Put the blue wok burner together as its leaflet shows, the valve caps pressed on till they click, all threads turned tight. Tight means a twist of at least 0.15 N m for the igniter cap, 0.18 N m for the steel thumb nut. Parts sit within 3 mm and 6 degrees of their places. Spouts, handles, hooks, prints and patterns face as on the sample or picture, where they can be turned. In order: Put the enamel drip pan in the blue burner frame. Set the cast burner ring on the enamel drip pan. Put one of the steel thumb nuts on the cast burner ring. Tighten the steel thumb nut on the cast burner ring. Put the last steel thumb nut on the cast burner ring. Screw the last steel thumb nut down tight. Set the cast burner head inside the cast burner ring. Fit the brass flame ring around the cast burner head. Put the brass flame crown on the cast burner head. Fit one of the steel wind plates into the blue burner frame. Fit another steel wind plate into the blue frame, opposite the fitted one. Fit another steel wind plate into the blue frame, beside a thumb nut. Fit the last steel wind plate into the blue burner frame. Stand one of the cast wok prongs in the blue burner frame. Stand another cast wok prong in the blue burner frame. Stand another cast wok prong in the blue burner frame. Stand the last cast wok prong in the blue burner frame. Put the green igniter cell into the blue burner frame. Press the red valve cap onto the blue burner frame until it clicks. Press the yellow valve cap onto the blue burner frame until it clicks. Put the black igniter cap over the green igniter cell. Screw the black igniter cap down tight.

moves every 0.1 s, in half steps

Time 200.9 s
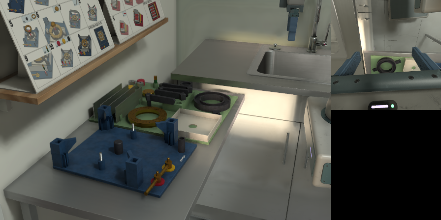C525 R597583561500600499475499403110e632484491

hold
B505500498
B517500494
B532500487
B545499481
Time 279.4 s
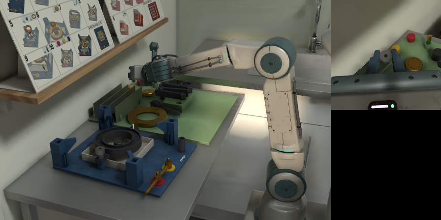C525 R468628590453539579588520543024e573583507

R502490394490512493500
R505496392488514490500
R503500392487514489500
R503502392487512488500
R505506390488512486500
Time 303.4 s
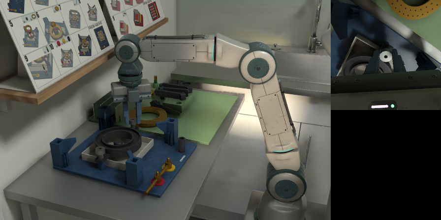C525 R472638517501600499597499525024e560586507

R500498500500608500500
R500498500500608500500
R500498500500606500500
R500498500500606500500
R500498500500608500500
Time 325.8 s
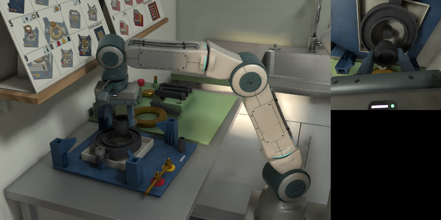C525 R465631499504598520401501516047e550589495

R479526472
R492512487
R499502496
hold
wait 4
R501496503
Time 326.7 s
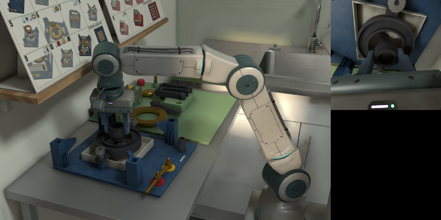C525 R463634497504598519401501516047e548591493

hold
hold
hold
R500504500501500498500
R501512498
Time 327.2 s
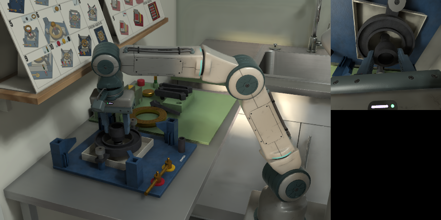C525 R463635497505598520401501516047e548591493

R501516498
R500514500
R500518500
R500522500
R500514500
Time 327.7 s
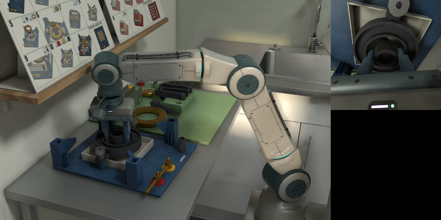C525 R463640497505598520401502516047e548591493

hold
hold
R500500500500500500510
R502500501500500500508
hold
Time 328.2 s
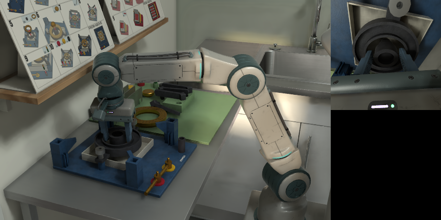C525 R463640497505598520401502516055e548591493

R500500500
hold
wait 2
R500478500
R503456505
R515452526497500501500
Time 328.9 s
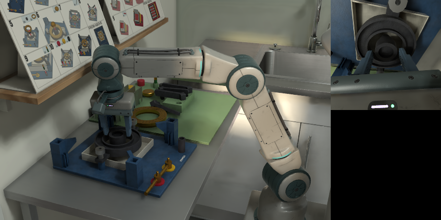C525 R464635498505598519401501516055e548591493

R530460551492500504500
R544472573491500503500
R551488583491500501492
R554500588491500501500
R556504589491500501500
